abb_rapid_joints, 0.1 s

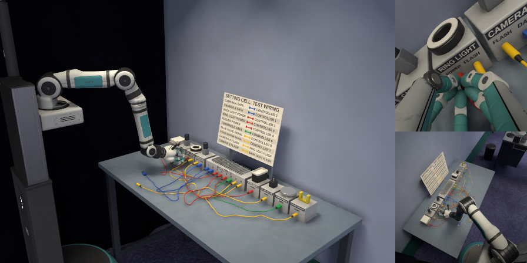R joints 28 80 91 149 58 5, 689 -213 867, 91 0 -41, -41 0 -91, 10, tips 0 -13 146, 12 -4 146, 8 10 146, -8 9 146, -12 -4 147. Torso joints 878. Base. Camera -466 -1829 1748, 58 74 -34, 79 -62 0
MoveAbsJ [28.2,80.4,91.1,149.4,58.5,4.9], vmax, fine, tool0;
g_MoveTo 9.5;
Set_thumb [0.0,-13.2,146.5];
Set_index [12.3,-4.3,146.5];
Set_middle [7.7,10.2,146.4];
Set_ring [-7.8,9.5,146.3];
Set_little [-12.1,-4.2,146.6];
Set_torso [877.9];
Set_base [0.0,0.0,0.0];

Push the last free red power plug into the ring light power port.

MoveAbsJ [28.1,80.6,90.8,149.4,58.3,5.0], vmax, fine, tool0;
g_MoveTo 30.9;
Set_thumb [0.0,-22.2,146.5];
Set_index [21.3,-7.3,146.5];
Set_middle [16.7,22.2,146.4];
Set_ring [-13.8,19.5,146.3];
Set_little [-21.1,-7.2,146.6];
Set_base [0.2,0.1,0.0];
